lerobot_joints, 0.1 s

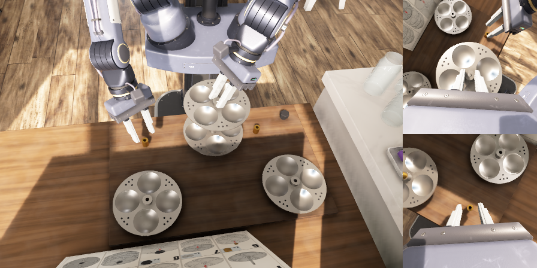R joints 1 24 -11 114 10 22 121, 481 -233 68, 35 24 -91, 59 -81 1, 38. L joints -28 30 2 98 -7 41 149, 465 -41 175, 19 -37 -91, -89 -45 0, 22. Torso joints 468. Base. Camera 959 -162 754, -56 10 -82, 10 99 6
{"right_j1.pos": 1.1, "right_j2.pos": 24.4, "right_j3.pos": -11.3, "right_j4.pos": 113.7, "right_j5.pos": 9.9, "right_j6.pos": 21.6, "right_j7.pos": 121.4, "right_grip.pos": 35, "left_j1.pos": -27.8, "left_j2.pos": 30.5, "left_j3.pos": 2.3, "left_j4.pos": 98.4, "left_j5.pos": -7.0, "left_j6.pos": 40.7, "left_j7.pos": 149.2, "left_grip.pos": 20, "t1.pos": 468.0, "forward.pos": 0.0, "left.pos": 0.0, "turn_left.pos": 0.0}

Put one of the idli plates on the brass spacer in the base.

{"right_j1.pos": 1.4, "right_j2.pos": 24.6, "right_j3.pos": -11.1, "right_j4.pos": 113.9, "right_j5.pos": 10.0, "right_j6.pos": 21.3, "right_j7.pos": 121.1, "right_grip.pos": 35, "left_j1.pos": -27.6, "left_j2.pos": 30.7, "left_j3.pos": 2.2, "left_j4.pos": 98.7, "left_j5.pos": -6.9, "left_j6.pos": 40.2, "left_j7.pos": 149.0, "left_grip.pos": 13, "t1.pos": 468.0, "forward.pos": 0.0, "left.pos": 0.1, "turn_left.pos": 0.0}
